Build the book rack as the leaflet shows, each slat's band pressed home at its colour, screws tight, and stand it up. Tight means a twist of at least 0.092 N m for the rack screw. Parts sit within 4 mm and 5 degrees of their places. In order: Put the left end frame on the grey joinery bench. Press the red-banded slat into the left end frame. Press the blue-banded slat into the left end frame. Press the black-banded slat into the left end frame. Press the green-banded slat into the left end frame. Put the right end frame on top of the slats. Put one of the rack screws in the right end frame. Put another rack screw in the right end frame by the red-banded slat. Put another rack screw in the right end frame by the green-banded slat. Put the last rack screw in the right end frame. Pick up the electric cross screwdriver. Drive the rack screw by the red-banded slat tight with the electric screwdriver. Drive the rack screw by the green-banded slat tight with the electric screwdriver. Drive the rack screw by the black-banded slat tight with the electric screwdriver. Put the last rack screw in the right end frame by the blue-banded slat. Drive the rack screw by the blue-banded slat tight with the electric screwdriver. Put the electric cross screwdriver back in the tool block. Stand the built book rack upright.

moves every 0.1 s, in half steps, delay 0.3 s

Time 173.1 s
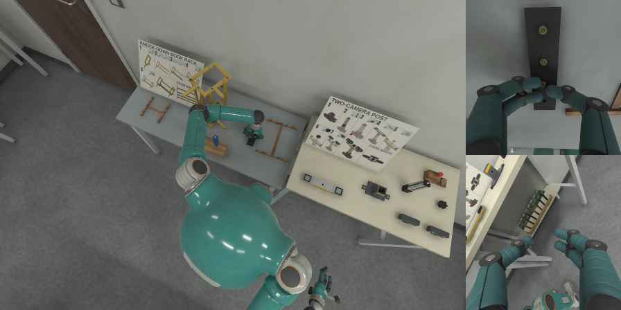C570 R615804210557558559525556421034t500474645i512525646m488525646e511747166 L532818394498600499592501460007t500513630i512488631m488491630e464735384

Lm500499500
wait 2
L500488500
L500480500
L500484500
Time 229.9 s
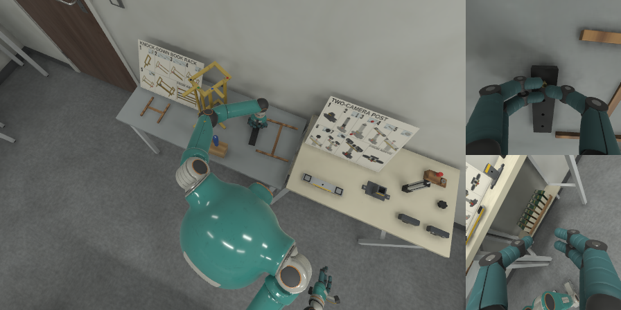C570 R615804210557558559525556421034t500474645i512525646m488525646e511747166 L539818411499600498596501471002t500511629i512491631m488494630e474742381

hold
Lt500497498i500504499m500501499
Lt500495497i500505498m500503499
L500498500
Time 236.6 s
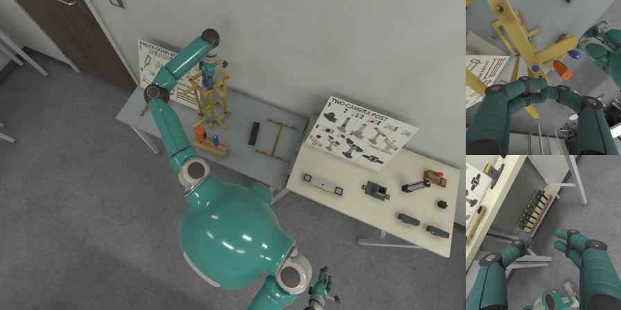C570 R615804210557558559525556421034t500474645i512525646m488525646e511747166 L473728417488596477525480405000t500505628i512497630m488497629e431688377

Li500501499
hold
hold
hold
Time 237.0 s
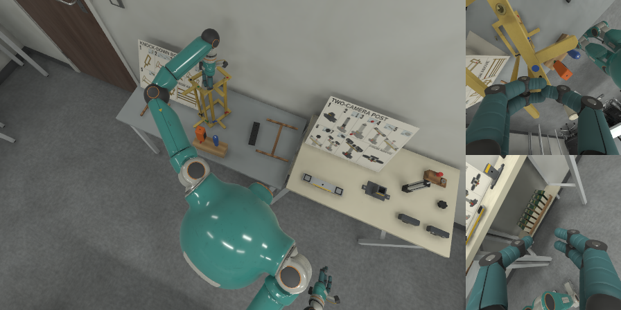C570 R615804210557558559525556421034t500474645i512525646m488525646e511747166 L473728417488597477525480405000t500506629i512496631m488496630e431688377

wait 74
L503500502503492499500
L508500506508484498500
L512500508512478496500
L513500509515474496500
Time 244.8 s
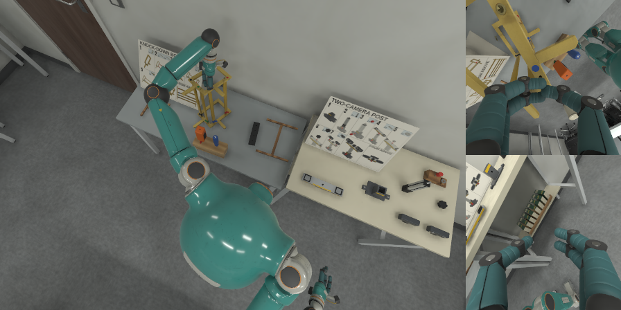C570 R615804210557558559525556421034t500474645i512525646m488525646e511747166 L473728417488597477525480405000t500506629i512496630m488496630e431688377

L513502509515472496500
L513504509515472496500
L514508512514474497500
L516510511514476497500
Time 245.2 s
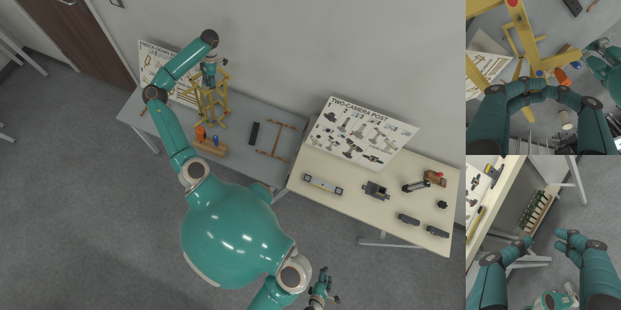C570 R615804210557558559525556421034t500474645i512525646m488525646e511747166 L475728419493598484540488409000t500506629i512496630m488496630e429687376

L518514512512478496500
L516514511509482497500
L512514508508486498500
L507514505506490499500
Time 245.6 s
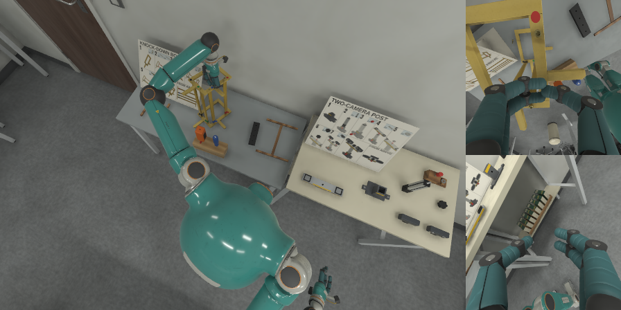C570 R615804210557558559525556421034t500474645i512525646m488525646e511747166 L479730421498600494557496418000t500506629i512496630m488496630e427687375

L502510501
hold
hold
hold
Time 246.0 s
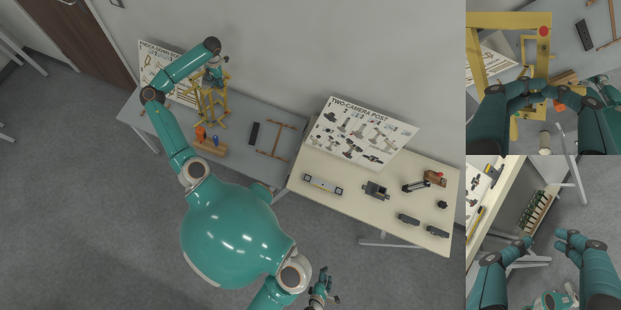C570 R615804210557558559525556421034t500474645i512525646m488525646e511747166 L481733423500600500566500425000t500506629i512496630m488496630e427688375

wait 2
L499502502
L499504502
L500504500
L500504500
L500506500
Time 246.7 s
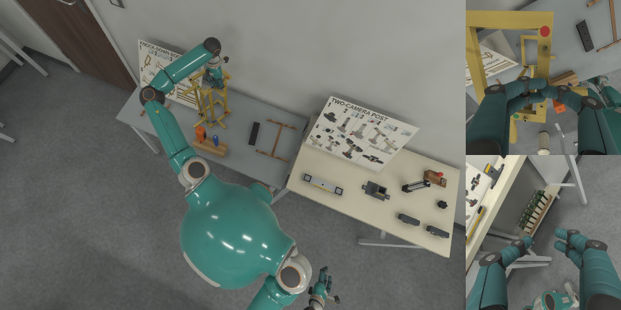C570 R615804210557558559525556421034t500474645i512525646m488525646e511747166 L481734423500600500566500425000t500506629i512496630m488496630e427688375

L498506499
L498504499
L500504500t500497498i500503498m500503499
L500504500t500495497i500505498m500504498
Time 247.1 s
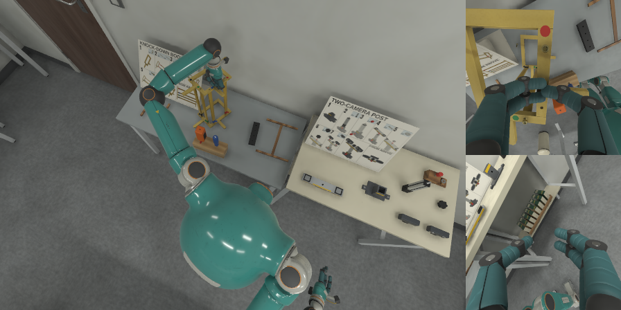C570 R615804210557558559525556421034t500474645i512525646m488525646e511747166 L481735423500600500566500425000t500506629i512496630m488496630e427688375

L500504500
L500504500501500498500t500496498i500503499
L499506502t500497498m500502499
L499506502
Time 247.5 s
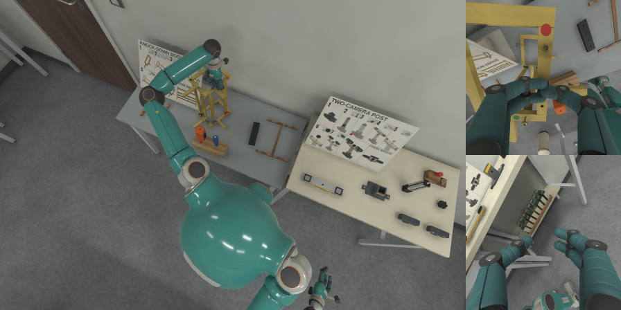C570 R615804210557558559525556421034t500474645i512525646m488525646e511747166 L481736423500600500566500425000t500505629i512497630m488497630e426688374

L500500500t500498499i500501499
Lt500497498i500502499
hold
hold
hold
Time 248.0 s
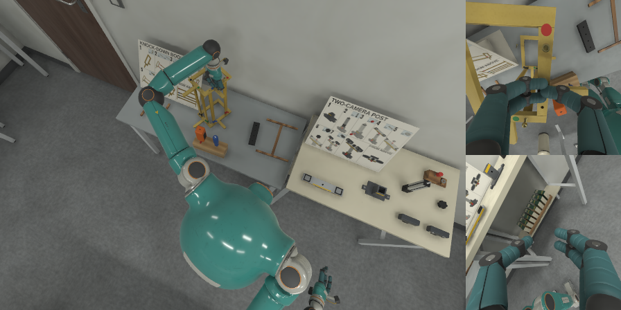C570 R615804210557558559525556421034t500474645i512525646m488525646e511747166 L481736423501600500566500425000t500505628i512498630m488497629e426688374

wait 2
Lt500498499i500502499
Lt500500501i500499500m500500501
Lt500499500i500499500
R498500499t500495500i500504500m500504500 L500498500t500498499i500501499m500501499
R489500488t500487500i500512500m500512500 L500484500t500494496i500505497m500505497
R478500473t500485500i500514500m500514500 L500462500t500489492i500510494m500509494
R468500461 L501444498t500488490i500511493m500510493
R466500457 L503436492501500498500t500492494i500507496m500506496
R470500462 L508434474511500491500t500494496i500505497m500505497
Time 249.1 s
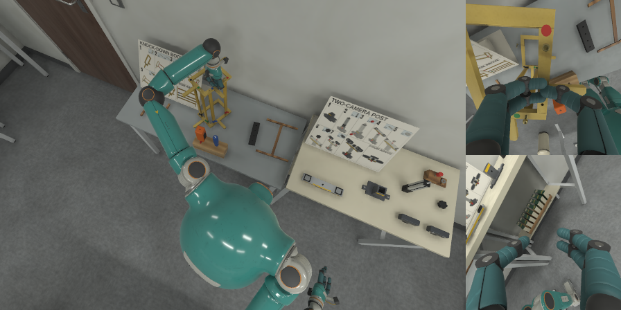C570 R614804208557558559525556421048t500466645i512532647m488532647e510746166 L481733423500600500566500425000t500504628i512497630m488498630e426688374

R478500473e479502520 L513436456520500482500t500493496i500505497
R486500485 L510440451521498476500m500506497
L508448457523498474500t500495497i500504498m500504498
R500500500 L505458467523500474500t500498498i500501499m500501499
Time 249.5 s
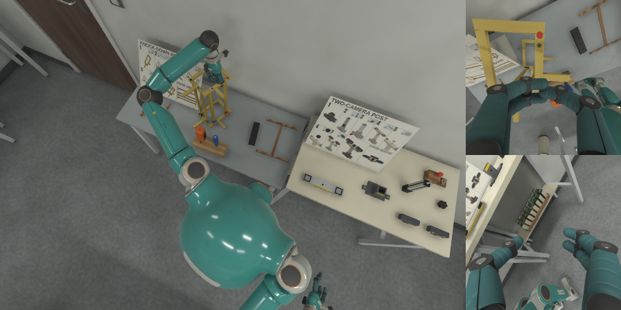C570 R607804200557558558525555421064t500459645i512540646m488539646e504743169 L483720420506600506566501425000t500503627i512498629m488498629e425685373

L505468475523500474500t500500499i500500499m500499500
L505474479521500473500t500501500i500499500
L504478481521502473500t500501500i500499500m500499500
L505482486521502473500
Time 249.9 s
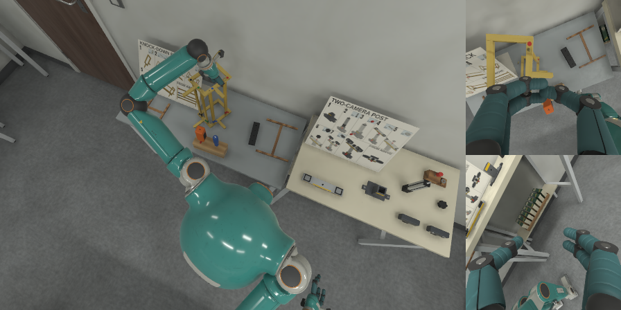C570 R606804198557558559525556421064t500459645i512540646m488539646e502744171 L485708411524594524567502426000t500503628i512498630m488498629e413681362

L506486492521500473500
R500500500 L508486496521500473500e466506447
L509486497521502473500e471510454
L510486500520504475500
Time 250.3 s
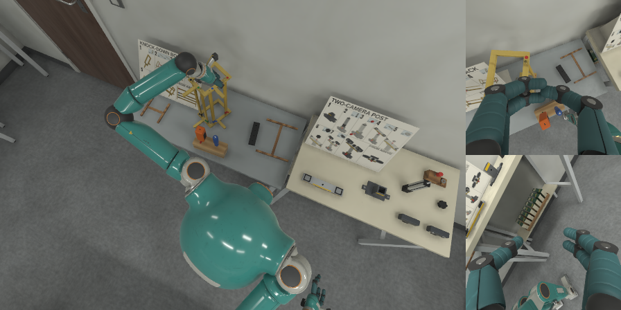C570 R606804198557558559525556421064t500459645i512540646m488539646e503744171 L486704408542582539567501426000t500505628i512496630m488496629e403679349

L510486500518504478500
L510488500514502483500
L507490500509502487500
L502494501505502493500
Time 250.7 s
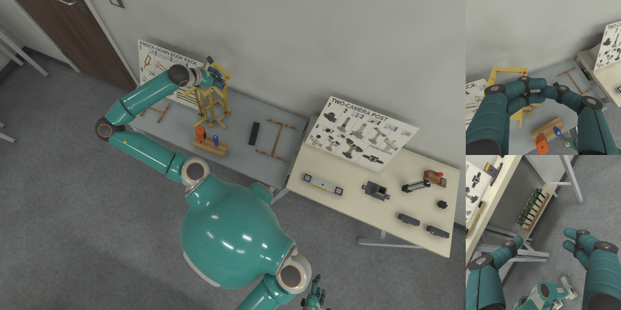C570 R606804198557558559525556421064t500459645i512540646m488539646e503744171 L489700408557565550566500425000t500505628i512496630m488496629e397681338

hold
hold
hold
B500501501
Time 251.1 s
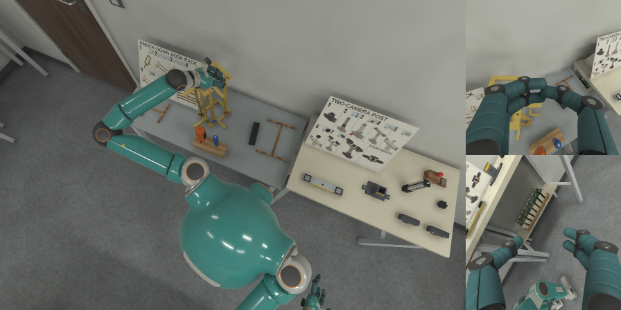C570 R606804198557558559525556421064t500459645i512540646m488539646e503744171 L490698408562558553565500424000t500505628i512496630m488496629e395682335

B500504505
B500509511
L499502502 B500514517
B500518522
B500522528
B500526533
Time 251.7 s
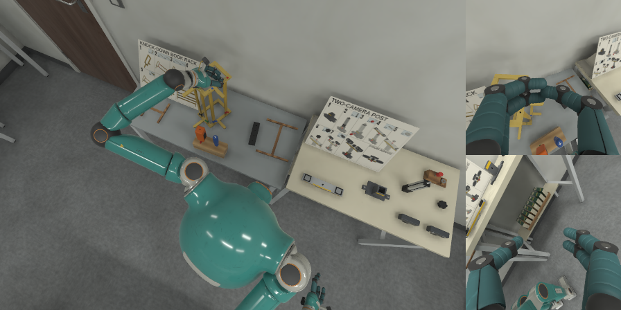C570 R605804201555558560526556421064t500459645i512540646m488539646e503744172 L487698409561558554566500425000t500505628i512496630m488496629e392682334

B499529537
B499531539
B499533542
B499535545
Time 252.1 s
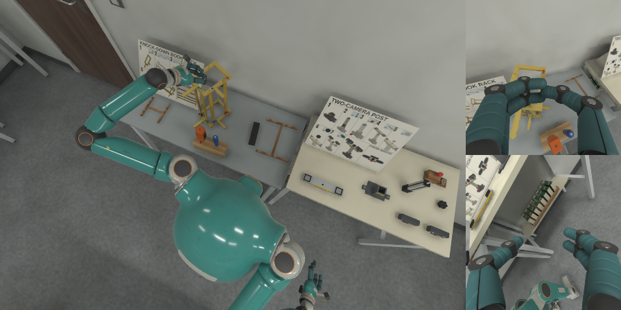C570 R603804216550558564533556424064t500459645i512540646m488539646e503744178 L467698413556558559572500431000t500505628i512496630m488496629e379682330

B499536545
B499537546
Li500501500 B499536546
B499535544
